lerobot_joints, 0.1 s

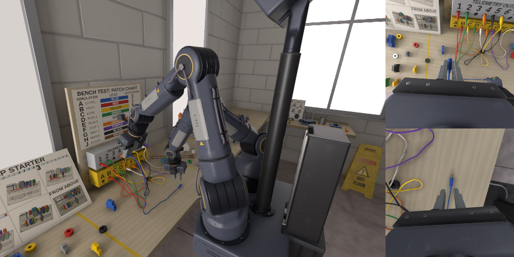R joints -55 71 -47 107 15 28 88, 436 -127 82, 9 -34 -94, -97 -26 0, 21. L joints -50 29 -41 105 -14 29 22, 527 129 304, 47 0 -88, 0 -100 0, 11. Torso joints 584. Base. Camera -77 628 679, 47 -82 -32, -86 -50 4
{"right_j1.pos": -54.7, "right_j2.pos": 70.9, "right_j3.pos": -47.4, "right_j4.pos": 106.6, "right_j5.pos": 14.8, "right_j6.pos": 28.2, "right_j7.pos": 88.1, "right_grip.pos": 19, "left_j1.pos": -49.7, "left_j2.pos": 29.1, "left_j3.pos": -40.8, "left_j4.pos": 105.3, "left_j5.pos": -13.6, "left_j6.pos": 29.0, "left_j7.pos": 21.9, "left_grip.pos": 10, "t1.pos": 584.0, "forward.pos": 0.0, "left.pos": 0.0, "turn_left.pos": 0.0}

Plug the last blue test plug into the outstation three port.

{"right_j1.pos": -54.2, "right_j2.pos": 71.4, "right_j3.pos": -46.9, "right_j4.pos": 106.6, "right_j5.pos": 15.0, "right_j6.pos": 27.4, "right_j7.pos": 88.0, "right_grip.pos": 19, "left_j1.pos": -49.7, "left_j2.pos": 29.1, "left_j3.pos": -40.8, "left_j4.pos": 105.3, "left_j5.pos": -13.6, "left_j6.pos": 29.0, "left_j7.pos": 21.9, "left_grip.pos": 0, "t1.pos": 584.0, "forward.pos": 0.2, "left.pos": 0.0, "turn_left.pos": 0.0}
